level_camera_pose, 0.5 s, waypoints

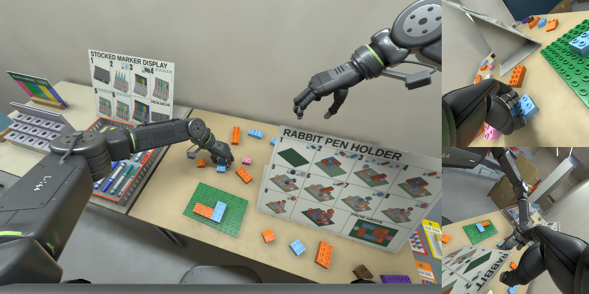R 219 281 321, -1 100 0, -100 -1 7, 51, tips 13 7 105, 20 71 105, 6 71 105, -8 34 56, -18 33 50. L 2 592 382, 0 100 0, -99 0 12, 25, tips 13 -21 104, 21 -58 105, 3 -58 104, -8 -34 52, -18 -34 47. Base. Head 0 52. Camera 612, 0 79 62, 100 0 0
R555570330499600500400499507051t500500500i500500500m500500500r500500500l500500500 L501648346500600500401500512025t500500500i500500500m500500500r500500500l500500500 B500500500 E500500

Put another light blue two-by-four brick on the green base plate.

L499641342500600500401500515010t503475491i497514497m501513496r500500497l500500497 E501501
